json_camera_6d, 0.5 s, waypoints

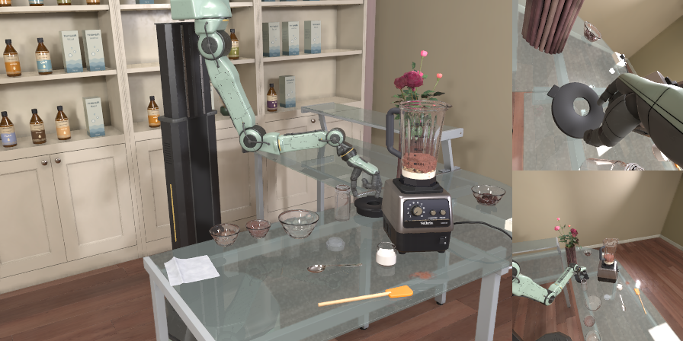R 445 93 1992, 2 98 21, 96 4 -26, 43, tips 19 13 149, 19 98 150, 8 53 89, -13 49 80. Camera 778, -4 -95 -29
{"arm": {"position": [0.445, 0.093, 1.992], "rotation": [0.263, -0.206, 0.943, 0.965, 0.039, -0.260], "gripper": 0.043, "thumb": [0.019, 0.013, 0.149], "index": [0.019, 0.098, 0.150], "middle": [0.008, 0.053, 0.089], "ring": [-0.013, 0.049, 0.080]}}

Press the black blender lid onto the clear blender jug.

{"arm": {"position": [0.431, 0.082, 2.026], "rotation": [0.331, -0.287, 0.899, 0.943, 0.068, -0.326], "gripper": 0.043, "thumb": [0.019, 0.013, 0.149], "index": [0.019, 0.098, 0.150], "middle": [0.008, 0.053, 0.089], "ring": [-0.013, 0.048, 0.079]}}
